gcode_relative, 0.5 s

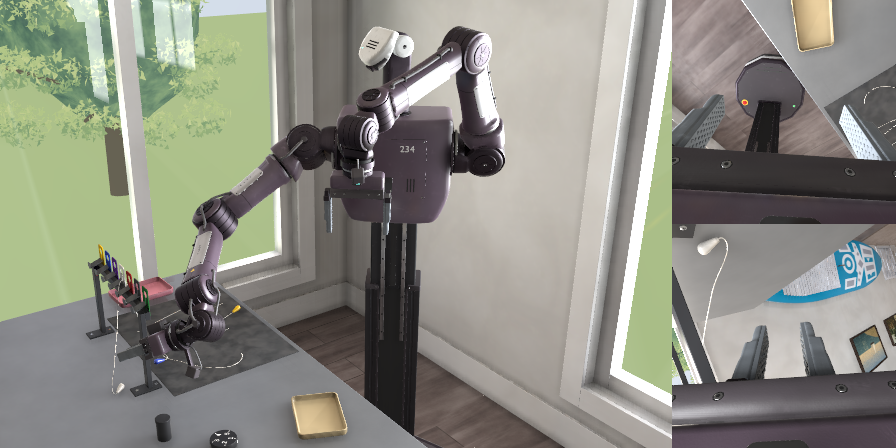R 516 -579 146, -4 -91 -42, 95 -17 26, 30. L 439 -67 445, 0 0 -100, 0 -100 0, 110. Camera 1940 54 1049, -92 -10 -37, -11 99 0

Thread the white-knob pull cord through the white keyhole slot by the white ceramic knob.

T1 G91 G1 X-40.2 Y-46.8 Z27.1 A8.7 B9.3 C-31.8 S29.8
T2 G91 G1 X0.6 Y0.1 Z-0.2
